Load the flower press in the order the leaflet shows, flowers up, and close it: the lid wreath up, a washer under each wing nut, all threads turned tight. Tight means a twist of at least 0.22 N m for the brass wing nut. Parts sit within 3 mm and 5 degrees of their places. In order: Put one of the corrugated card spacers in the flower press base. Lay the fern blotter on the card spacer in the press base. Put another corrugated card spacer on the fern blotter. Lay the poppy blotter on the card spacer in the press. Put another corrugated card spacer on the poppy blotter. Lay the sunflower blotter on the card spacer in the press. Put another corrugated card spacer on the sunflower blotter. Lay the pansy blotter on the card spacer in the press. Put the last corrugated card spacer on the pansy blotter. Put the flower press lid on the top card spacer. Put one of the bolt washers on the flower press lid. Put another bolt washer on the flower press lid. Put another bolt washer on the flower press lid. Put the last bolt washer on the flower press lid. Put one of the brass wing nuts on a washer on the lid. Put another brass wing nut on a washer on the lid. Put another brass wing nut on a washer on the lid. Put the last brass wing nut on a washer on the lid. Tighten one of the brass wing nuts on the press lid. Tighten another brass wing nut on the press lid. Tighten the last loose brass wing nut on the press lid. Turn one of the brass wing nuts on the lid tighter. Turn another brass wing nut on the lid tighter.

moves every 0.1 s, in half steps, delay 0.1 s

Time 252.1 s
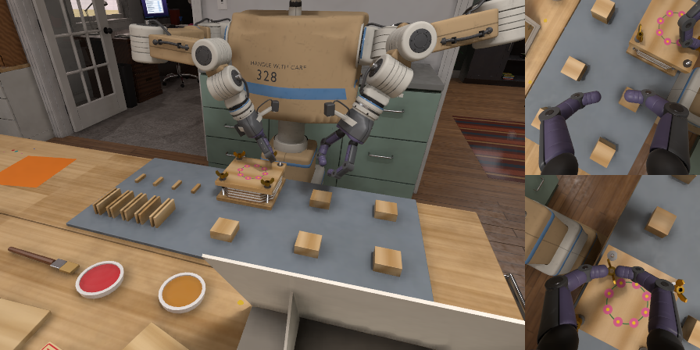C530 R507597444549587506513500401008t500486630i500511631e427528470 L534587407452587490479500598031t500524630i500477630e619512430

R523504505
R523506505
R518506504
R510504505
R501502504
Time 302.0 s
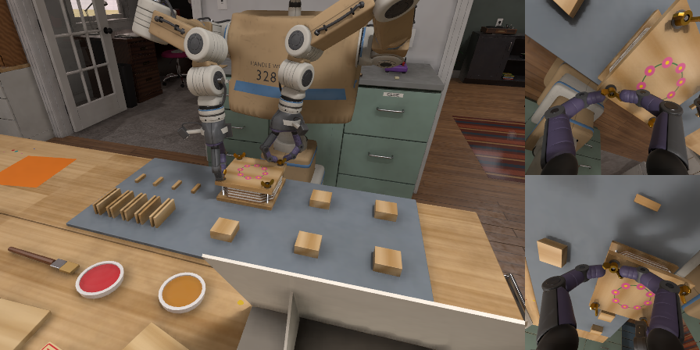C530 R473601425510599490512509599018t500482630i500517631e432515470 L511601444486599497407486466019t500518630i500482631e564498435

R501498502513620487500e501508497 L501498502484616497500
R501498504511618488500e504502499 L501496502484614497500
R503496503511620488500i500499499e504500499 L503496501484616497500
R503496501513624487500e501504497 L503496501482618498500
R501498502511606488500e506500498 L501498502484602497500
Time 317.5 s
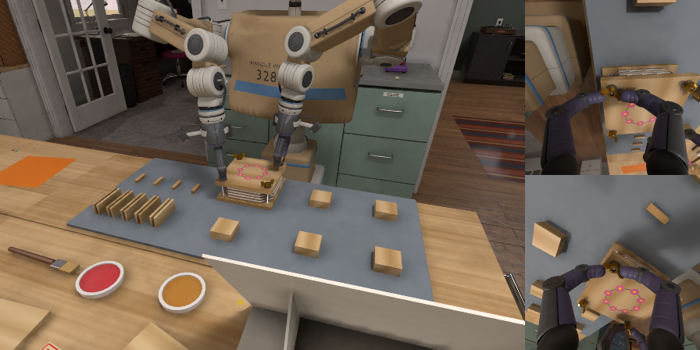C530 R473601424510599490488512599018t500483630i500518630e433514470 L511601444486599498462492408019t500518630i500483631e564501433

R501498504513622487500 L503496501484618497500
R501500502513620487500 L503498501484616495500
R501498502511620488500e501512497 L501498502484616497500i500501500e491484516
R503498501511622488500i500499500e504500499 L501498502484616497500t500499500
R503498501513624487500e504498499 L503498501482618498500
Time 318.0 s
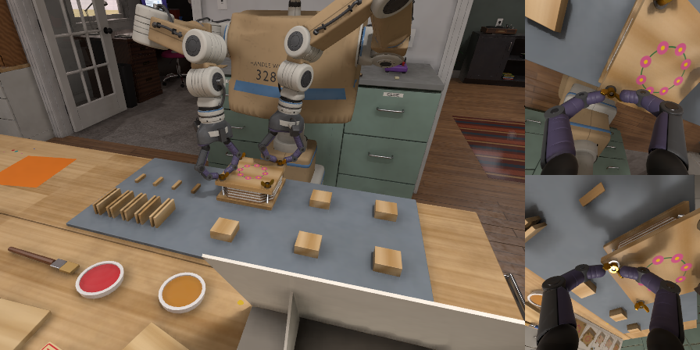C530 R473601425509599489584498554018t500483630i500518631e431518470 L511602444487599498401486492019t500518630i500482631e562496437

R503498501511604488500 L503498501487600498500t500499500i500501499
R503496501501524497500 L501496502498522501500i500501499
R501496502494432506500 L501496502510432503500
R501492502489388512500i500499500 L503494501514388504500
R501488502487378513500 L503490501516378503500e510514486
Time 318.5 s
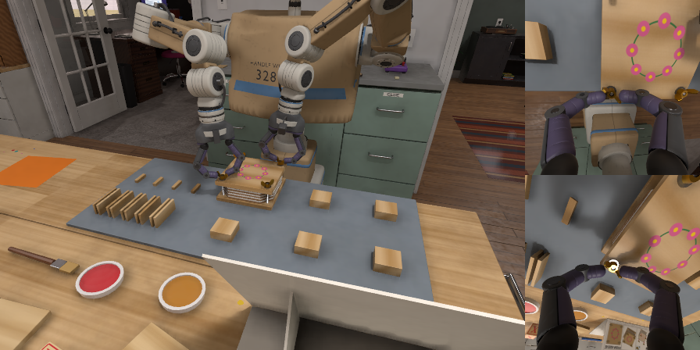C530 R473601424510599490593495537018t500483630i500517631e432518470 L511601444486599498401486509017t500517630i500483630e562495438

R503484501487380513500 L501484502516380503500t500501500e509508490
R501482502487378513500i500501500 L501482502518378502500e511508490
R501482504488378515500 L501484502518378504500e511510490
R501486504490380514500 L501486504516380503500
R501490502489380512500 L501490504516380503500
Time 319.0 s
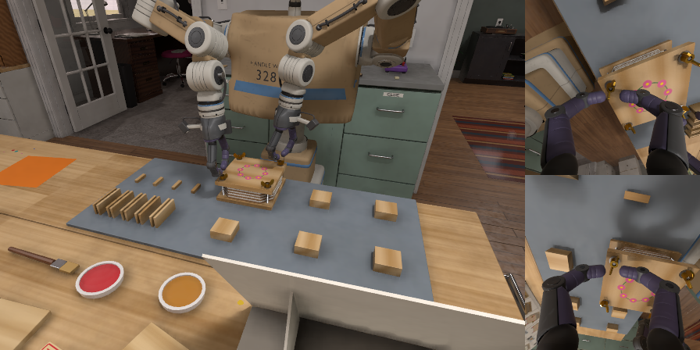C530 R473598424509599490508510599018t500483630i500517631e434509472 L511598444486599498449491415018t500518630i500483630e565497435

R501492502487378513500 L501494502516376503500
R501496502487376513500 L501498502516376503500e502520487
R501496502489378512500 L501498502516378503500
R501498502489378512500 L501498502516378505500e503516490
R501500502487380513500e511492501 L501500502516380505500
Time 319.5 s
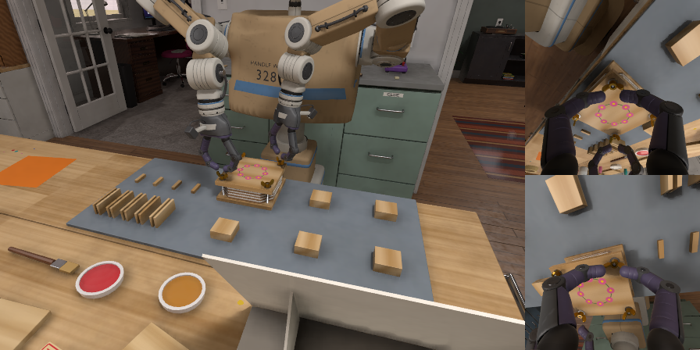C530 R473597424509599490414513549018t500483630i500517631e438503473 L511597444486599496555505417018t500518630i500483630e566501432

R501502502487378513500e504500499 L501502502518378504500
R501506502487380513500e501508496 L501506502518378502500
R501512502489380512500e500514494 L501512502516380503500
R501514504491396510500 L501516502514396504500
R501512504497476503500 L501514502503474501500
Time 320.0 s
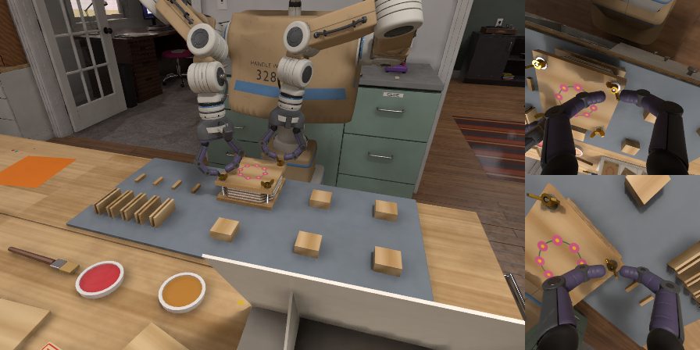C530 R473599424509599490411503454018t500483630i500517631e439502473 L511599444487599497599513502018t500518630i500483630e566507430

R501508502506566494500 L503508501491564499500
R501502502511610488500 L501502504484608497500e496484508
R501500502511620488500 L501498502484616497500
R501498502511622488500 L501496502484618497500
R501498502511622488500 L501498502484618497500
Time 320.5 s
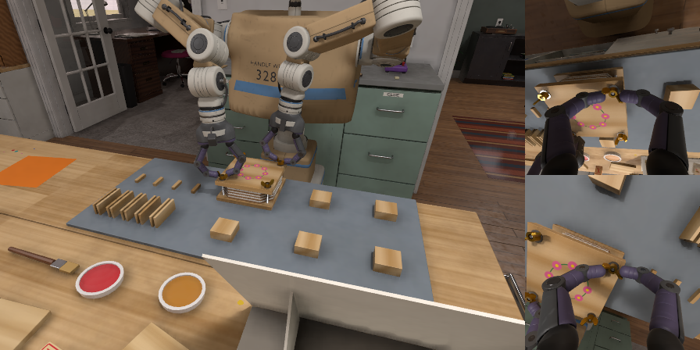C530 R474601425509599490401510509018t500482630i500517631e437507472 L511601444486599497586510449018t500518630i500483630e565507430

R498498501511622488500 L501498502484616497500e495482510
R498498501513624487500i500499500 L501498502484618495500t500499500
R501498502513620487500 L501498502482616498500i500500501
R501498502513622487500e497516497 L501498502484618497500
R501498502511624488500 L501496502484618497500e496482512
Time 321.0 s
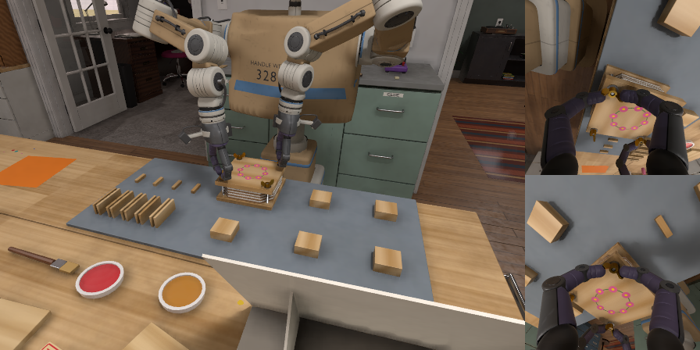C530 R474601424510599490466513593018t500483630i500517631e433514470 L511602444486599497496496400019t500518630i500483631e564502433

R501498504511618488500 L501496502484614497500
R501498504513622487500 L501498502482618498500
R501498502513620487500i500499499e501512497 L501498502484616497500e494484513
R501498502511622488500e504500499 L501496502484618497500i500501499
R503496501511620488500e504500499 L503496501484616497500
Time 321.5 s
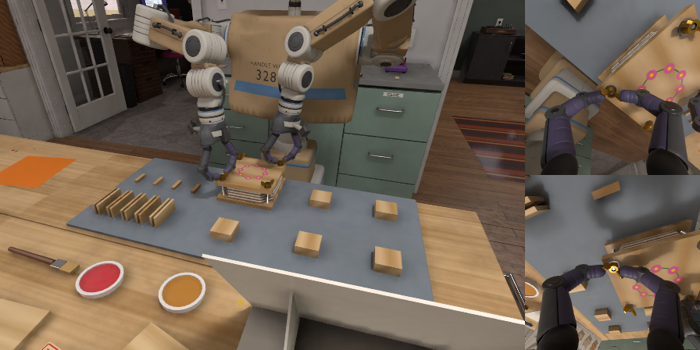C530 R473602424510599490569501572019t500483630i500518631e431518470 L511602444486599498411487456019t500518630i500482631e563498436

R503496501513622487500e504498499 L503498501482618498500
R503498501511614488500 L501498502484610497500
R501498502506572492500 L501498502491570499500
R501498502503530497500 L501498502496528499500t500499499
Ri500498499 Li500502499
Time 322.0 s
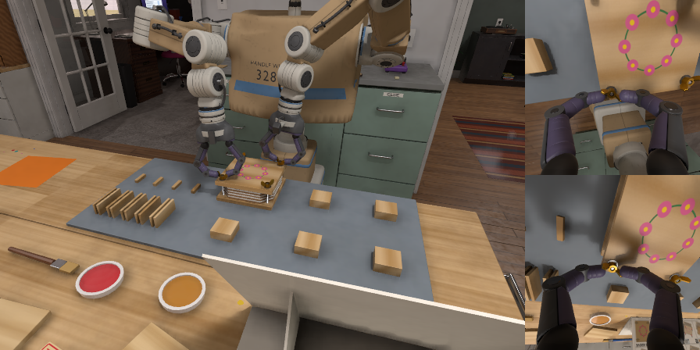C530 R473602425510599489599489493018t500483630i500518631e431519470 L511602444486599498409488539019t500517630i500482631e561494439

hold
R501496502498490501500 L503496501503492501500
R500496500496450506500 L503496501507450502500
R500496500491406510500e510474503 L503496501513406502500i500502499
R501492502489382512500 L501494502516382503500i500500501
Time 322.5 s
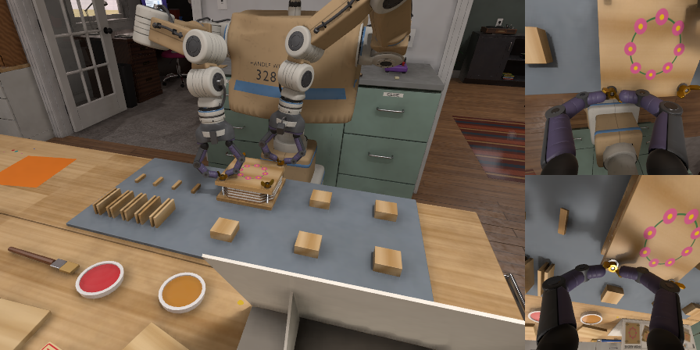C530 R473601424510599490599491507017t500483630i500517630e432519470 L511601444486599498404487526017t500517629i500484630e562494439

R501488504487380513500i500501500 L501490502516380503500t500501501i500499501e508512487
R503484503487378513500i500501501 L501486502516378503500e509506490
R501482502487378513500 L501482502516378503500e509508490
R501484502489380512500 L503484501516380503500e511512488
R501484502489380512500 L501486502516380503500e509510489
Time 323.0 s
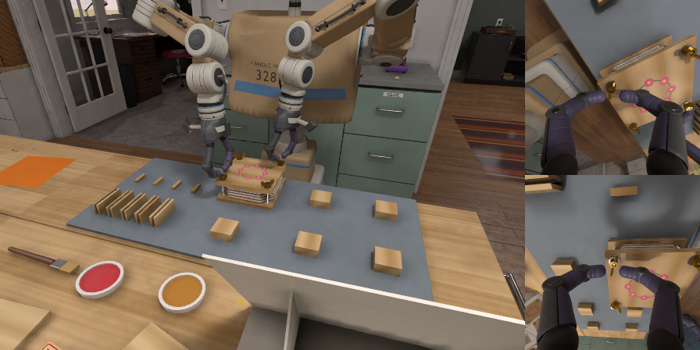C530 R473599424510599490529507595017t500483630i500517631e434510471 L511599444486599497443490419018t500518630i500483631e564497436

R501490502487378513500 L501490502516378505500e505514490
R501494502487378513500 L501494502516378505500e506518487
R501496504487378513500 L501498502518378502500
R501496502487378513500 L501498502518378502500
R499496503487380513500e506496500 L501498502516380503500e501516491
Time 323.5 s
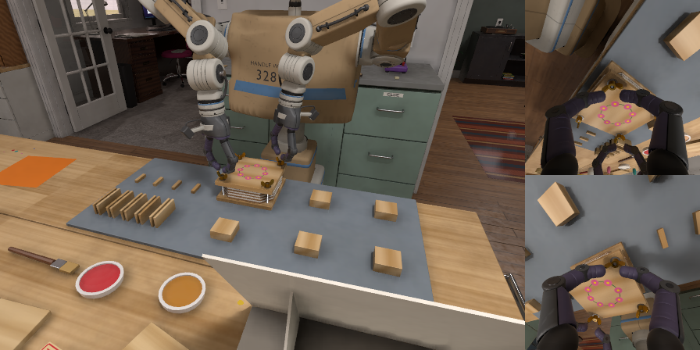C530 R474597424509599490427514567018t500483630i500517631e438502473 L511597444486599497548504412018t500518630i500483631e566501433

R501498502487378513500e501508496 L501500502516378503500
R501502502489380512500e499510496 L501502502516380503500
R501508502489380512500e503508495 L501508502516378505500
R501516502487380513500e504512492 L501516502516378505500
R501522502489394512500 L501522502514392504500
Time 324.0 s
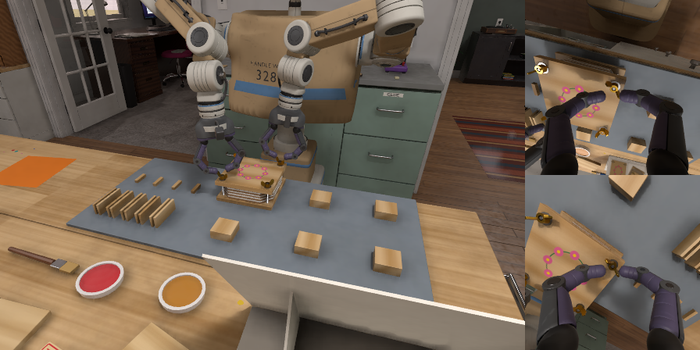C530 R473599424509599490407505463018t500483630i500517631e439502473 L511599444486599497599514505018t500518630i500483631e566506430

R501518504497476503500 L501518504503474501500
R501508502506566492500t500505500i500495500 L501508504491564499500t500495500i500505500
R501502502511612488500 L501502502484610497500e496486508
R501500502511620488500i500495500 L501500502484616497500t500495500i500506500
R499498503511620488500t500499500i500495500 L501498502484616497500t500496500i500506500
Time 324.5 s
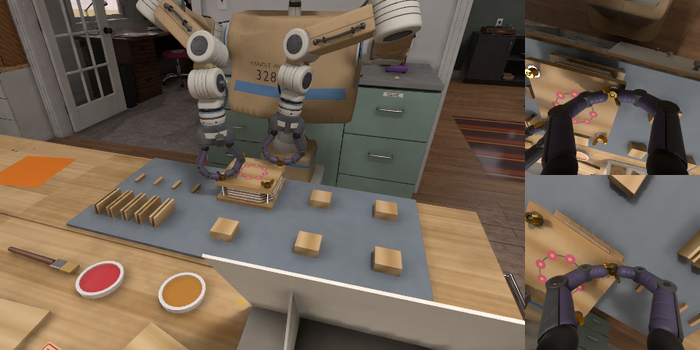C530 R474602424509599490401508486011t500486630i500514631e438506472 L511603444486599496598513483011t500514630i500486631e565509429

R499498503513622487500t500501498i500495497 L501496502484616495500t500499498i500505497e496482508
R501498502513622487500t500507495i500488492 L501498502484618495500t500494495i500513492
R503498501511620488500t500513492i500482487 L501498502484616497500t500488491i500519486e495482510
R503498501511624488500t500514492i500481487 L503496501484618497500t500486490i500519486
R501496502511622488500t500513492i500480486 L503496501484618497500t500485490i500519488
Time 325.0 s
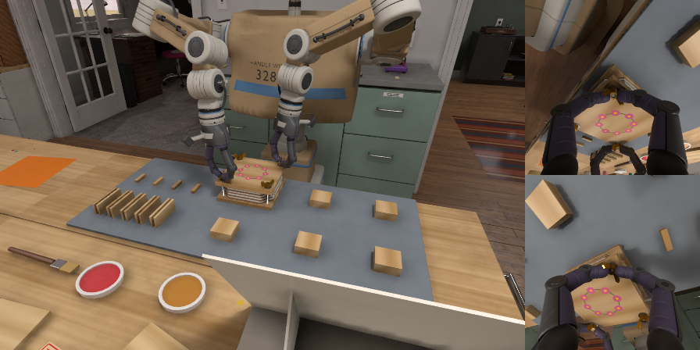C530 R473603424510599490445514582008t500487629i500512630e434513470 L511603444486599497533502406008t500514630i500490630e564504432

R501498502513622487500i500479486 L501496502482620498500i500519488e496482512
R501498502513620487500 L501494502482616498500
R501498502513622487500t500512493e503510497 L501494502482618498500
R503498501511620488500 L501496502484616497500
R503498503511622488500e502502499 L499496503482616498500e490482514
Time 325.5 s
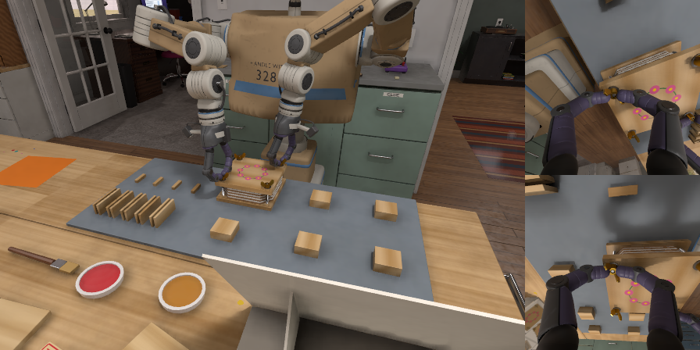C530 R473602424509599490551504586007t500488629i500512631e432519470 L511603444486599498432489427008t500514631i500489629e563500435

R501498504513620487500e502498499 L499496503482616498500
R503498503512622485500t500511494i500478484e504500499 L498494501482620498500
R503498501511612488500t500508495i500483488e502498499 L498496501485610499500t500488492i500515492
R503498501506568492500t500503499i500494497 L498496501489566499500t500496498i500506498
R503498501501520497500t500499500i500501500 L499496503496518501500t500501500i500499500
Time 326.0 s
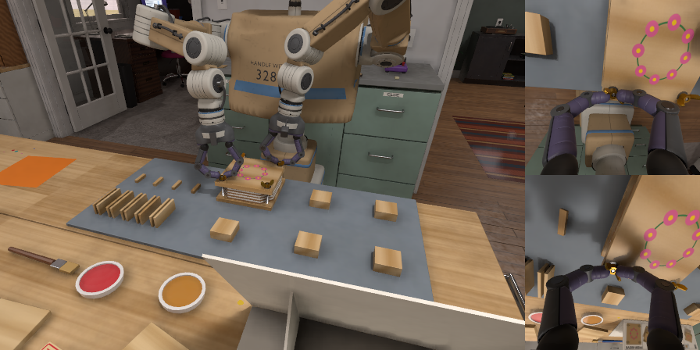C530 R473602424509599489600491499007t500488629i500512631e432519470 L511603444487599498403488519008t500514631i500489630e561495439

R501498502500496500500t500497500i500504500 L499494503501496502500t500504500i500497500
R501496502499484503500t500495500i500506500 L501494502503484501500t500506500i500495500
R501492502496446506500t500493501i500507500 L503492501507446502500t500506500i500494500
R501488504491406510500t500495501i500505500e510474503 L503490501511406502500t500503499
R501484504489386512500t500498501i500502500e511462507 L501486504516386503500t500500499i500497500
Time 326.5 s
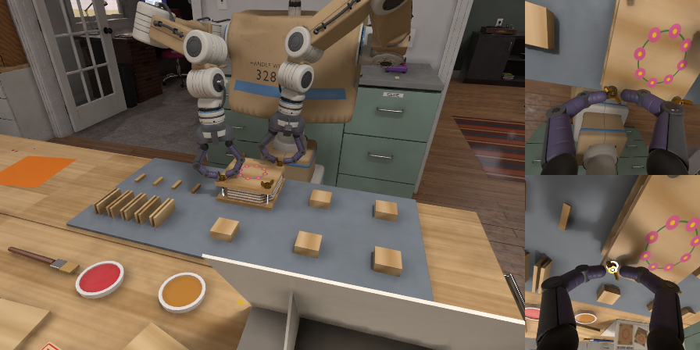C530 R473602424510599490597493523019t500482629i500518631e432517470 L511602444486599498401486495020t500520631i500483630e562495438

R501482504489380512500i500500499 L501482504516380503500t500499499
R501482502489380512500 L501482502516380503500e511506490
R501482502487382513500t500502500i500499499 L501484502516382503500t500498499e509506490
R501486502487382513500t500504499i500496498 L501488502516380505500t500496499i500504499e511512488
R501492502489382512500t500500499i500499500 L501492502516382503500t500499500i500500501e507514489
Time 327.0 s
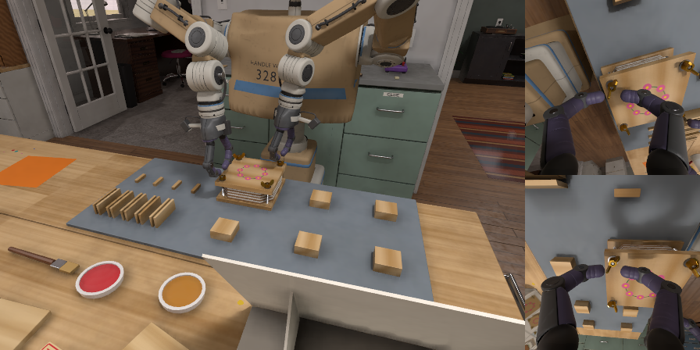C530 R473598424509599490524508597020t500482630i500519630e435508472 L511598444486599497460492409021t500519630i500481630e565497436

R501494502489380512500t500501499i500497499 L503496501516380503500t500499499i500503499e504516488
R501496502487382513500t500499501i500500501 L501498502516382503500t500501500i500500501
R501496502487382513500t500500501 L501498502516382503500
R501498502489382512500e509494501 L501498502516382503500e503518490
R501498502489382512500e502502499 L501498502516382505500
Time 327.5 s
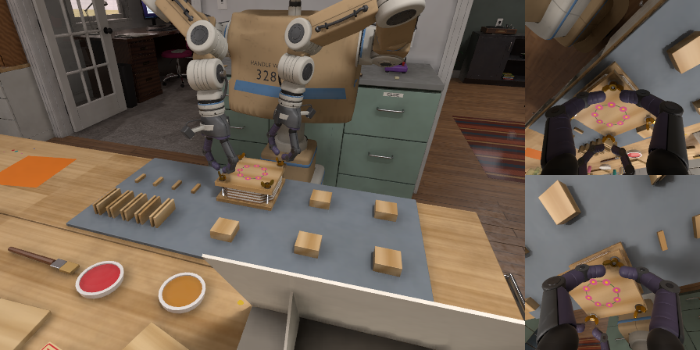C530 R473597424509599490424513564017t500483630i500517630e439501473 L511597444486599497563506423018t500518630i500483631e566501433

R501498502489382512500e497508497 L501500504516382505500
R501502502487382513500e497508497 L501502502516382503500
R501508502487380513500 L501508502516380503500
R501516504489382512500e509502497 L501514502516382503500
R501520504491396510500 L501520502514394504500
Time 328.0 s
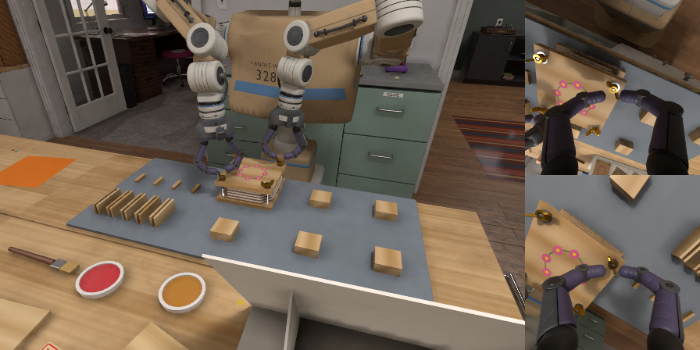C530 R473599424509599490408504461018t500483630i500517630e440501473 L511599444487599497597514521018t500518630i500483631e566506430

R501516502499478503500 L501518502505466503500
R501510502506564494500t500505500i500495500e482534489 L501512504496540499500t500495501i500506500e498500501
R501502502509608489500e473542488 L501502502489580498500
R499500503511618488500i500495500 L501498502487588498500t500495500
R499498503511618488500t500503500i500495500 L501498502487588498500t500496499i500500499
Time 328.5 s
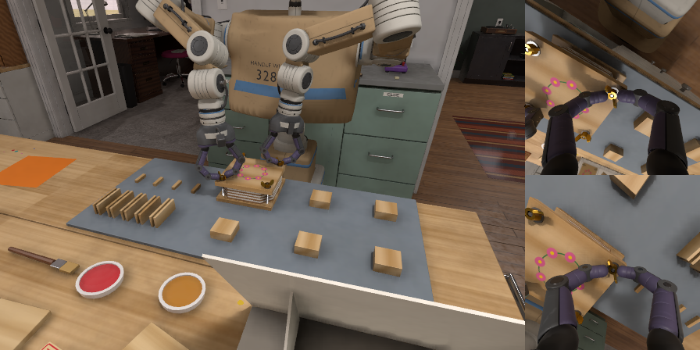C530 R473602424509599490402507483010t500487630i500513631e437506472 L511602444487599497598514515010t500514630i500487631e565509429

R501498504511620488500t500499500i500499500 L503498501489590498500t500501499i500502498
R501498502511618488500t500504497i500491495 L503498501489588498500t500497497i500510494
R501500502513616487500t500509493i500484489 L501498502489588498500t500492494i500519489e496488508
R501498502511616488500 L501498502487586498500t500487492i500523485
R501496502511616490500t500508496i500487493 L501496504487586498500
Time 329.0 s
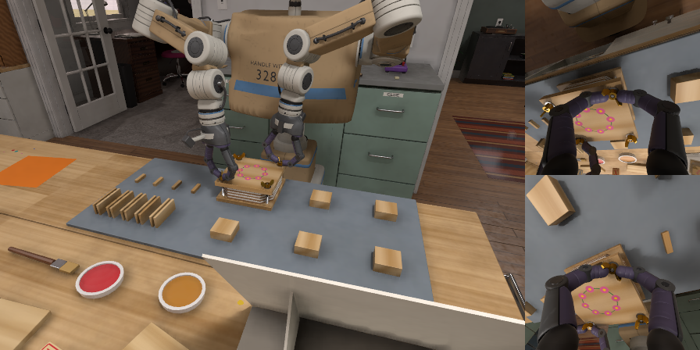C530 R473603424510599490440514579009t500487629i500512631e433514470 L511603444486599497578509438009t500514630i500488630e565506431

R501496502513618489500 L503496501487588498500t500486491i500521486
R501496502513620487500i500487492 L503496501489590498500e497484510
R501498502511620488500t500508496i500484490e499508498 L501496502488590496500i500520487
R501498502511616488500 L501496504487588498500
R501498502511618488500t500509495i500482488e502500499 L499496504487588498500
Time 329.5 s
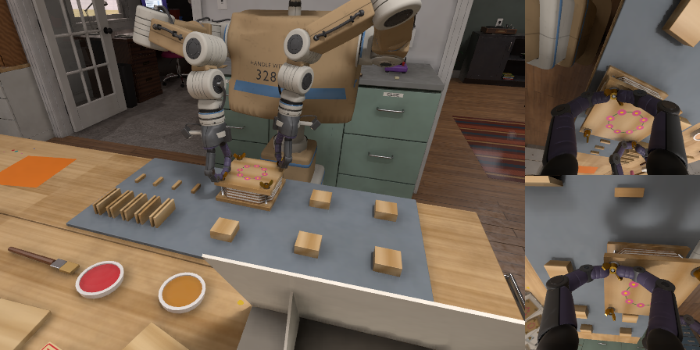C530 R473603424509599490543505590008t500488629i500513632e432519469 L511603444487599497510499401008t500514630i500489630e564502433

R503496501511610488500t500510494i500480486 L499496504489584498500
R503496503508570491500t500511494i500478484 L499496504491554499500
R503496503503528495500i500477483 L499498503496522501500
hold
hold
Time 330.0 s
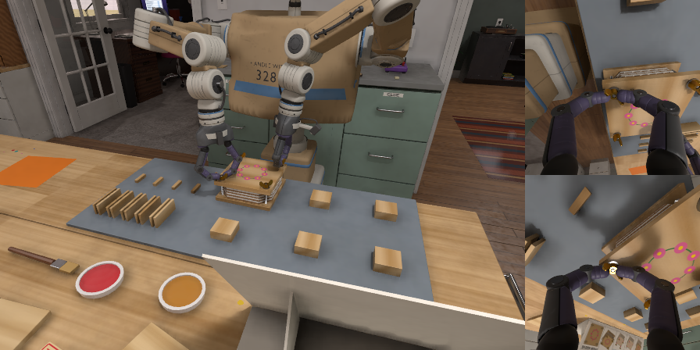C530 R473603424509599489588497547007t500488629i500512632e431520469 L511603444486599497464492407008t500514631i500489630e563500434

R504496501501518497500e508488499 L499496504498518501500
R504496501503532497500 L499496504496532499500
R504496501503524497500 L497498503496526499500
hold
L497498505499504503500
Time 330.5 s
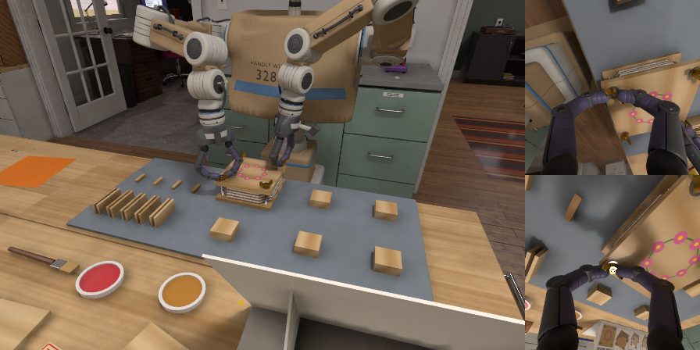C530 R473603424509599490594495534007t500488629i500512632e432519469 L511603444487599497450491414008t500514631i500489630e563499435

hold
hold
R503496501501516496500 L497496503498516501500
R503496501503526495500 L497498503496526501500
R504496501503520497500 L497498505496520501500
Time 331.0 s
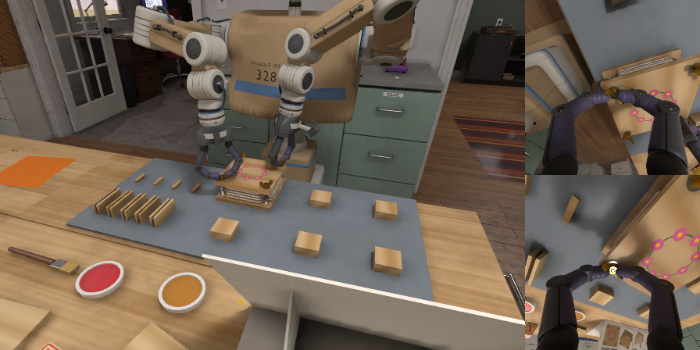C530 R473603424509599489595495530007t500488629i500512632e431519470 L511603444487599497447490416008t500514631i500489630e563499435

hold
Rt500511495i500477482 Lt500485489i500519488
hold
R504496501499504498500 L497498505500504500500
R504496501501518496500 L497498505498516501500
R504496501503532495500e502498499 L497498505496526501500
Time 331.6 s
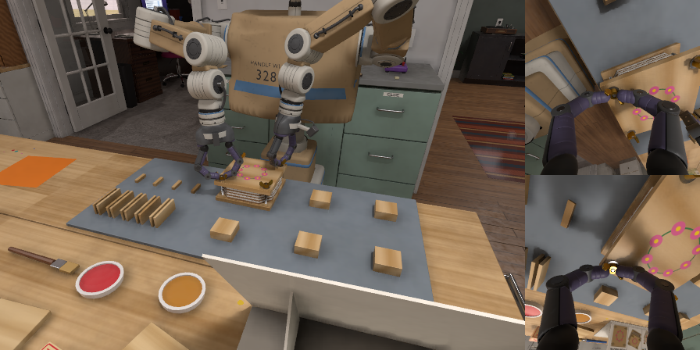C530 R473603424508599490598494521007t500488629i500512632e432520469 L511603444487599497440490421008t500514631i500489630e563499435

R504496501503526495500 L497498505498520501500
hold
Ri500477480
hold
R504496501501504497500 L497498505499504503500
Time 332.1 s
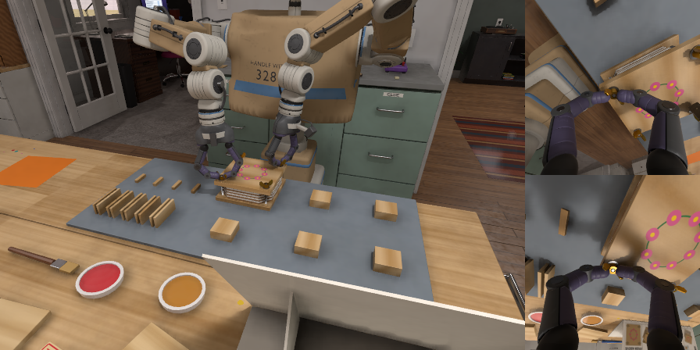C530 R473603424509599489599492507007t500488629i500512632e432519469 L511603444487599497431489428008t500514631i500489630e563499435

R504496501501516496500 L497498505498516501500
R504496501503526495500 L497498505496526501500
R504496501503520495500 L497498505498520501500
hold
hold
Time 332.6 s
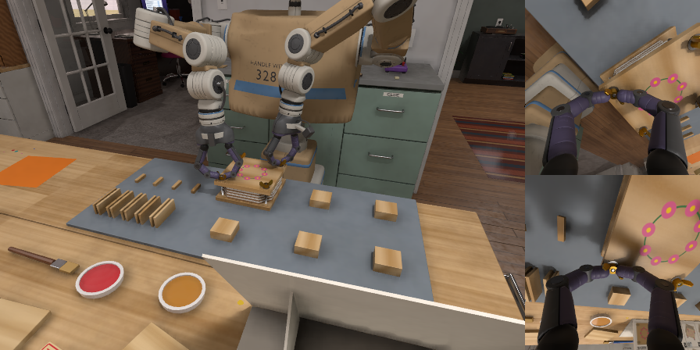C530 R473603424509599490599491494008t500488629i500512632e431520469 L511603444487599498424488437008t500514631i500489630e563498436

R504496501501514497500t500510496e506490500 L497498505496516501500
R504496501503526495500 L497498505496526501500e496494506
R504496501501522496500 L497498505498522501500t500485488i500519489
R504496501
hold
